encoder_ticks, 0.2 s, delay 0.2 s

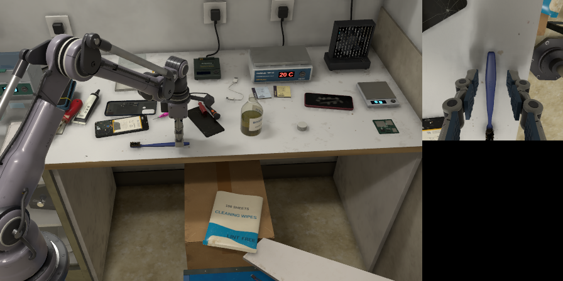R joints -13 53 132 2 91 -122, 544 132 796, -2 3 -100, -70 -71 0, 36. Camera -78 -575 1618, 54 51 -67, 67 -74 -2
1902,2655,3552,2070,3083,654,36

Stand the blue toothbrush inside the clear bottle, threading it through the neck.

1902,2662,3559,2070,3083,660,36
